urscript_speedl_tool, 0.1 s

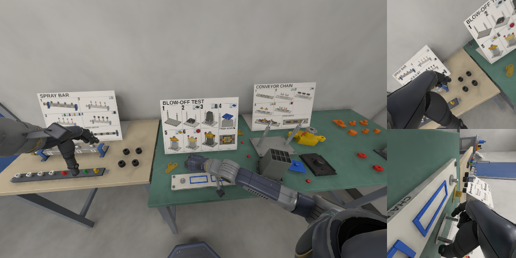R 5 584 385, -7 65 76, -100 0 -9, 47, tips 15 4 124, 15 89 125, 6 44 74, -10 40 66, -22 39 60. L -335 329 243, 0 100 0, 11 0 -99, 96, tips 15 12 123, 21 -106 124, 4 -106 125, -13 -107 122, -28 -104 102. Base. Camera 607, 0 67 74, 100 0 0

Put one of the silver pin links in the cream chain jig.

speedl(in_tool([-0.006, 0.002, 0.001, -0.05, 0.72, -0.08]), a=5) # right
rq_move(129) # right
set_thumb([0.000, 0.000, 0.000]) # right
set_index([0.000, 0.000, 0.000]) # right
set_middle([0.000, 0.000, 0.000]) # right
set_ring([0.000, 0.000, 0.000]) # right
set_little([0.000, 0.000, 0.000]) # right
speedl(in_tool([0.000, 0.000, 0.000, 0.00, 0.00, 0.00]), a=5) # left
rq_move(0) # left
set_thumb([0.000, 0.000, 0.000]) # left
set_index([0.000, 0.000, 0.000]) # left
set_middle([0.000, 0.000, 0.000]) # left
set_ring([0.000, 0.000, 0.000]) # left
set_little([0.000, 0.000, 0.000]) # left
set_base([0.000, 0.000, 0.00])
